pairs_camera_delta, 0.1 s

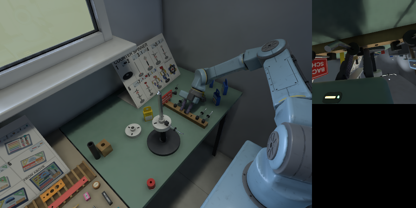R 165 36 961, -39 90 19, 73 43 -54, 27. Base. Camera 738, -8 -72 -69

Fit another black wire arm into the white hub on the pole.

position x=+0 y=+1 z=+1 rotation rx=+0.1 ry=+0.0 rz=+0.1 | base forward=+0 left=+0 turn_left=+0.0
